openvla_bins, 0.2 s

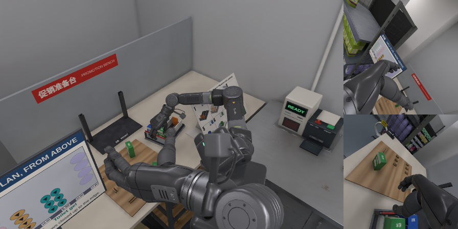R -68 112 1379, -2 69 72, -78 44 -44, 47, tips 15 16 124, 23 78 125, 7 78 125, -10 40 65, -21 39 60. L -56 53 453, -26 -47 85, 94 -31 12, 96, tips 15 12 123, 21 -106 124, 4 -106 125, -13 -107 122, -28 -104 102. Base. Camera 1999, -6 -76 -65

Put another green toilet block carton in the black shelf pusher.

124 151 102 109 162 149 125 128 128 128 128 128 128 128 128 128 128 128 128 128 128 128 128 128 128 128 128 128 255 128 128 128 128 128 128 128 128 128 128 128 128 128 128 128 128 128 128
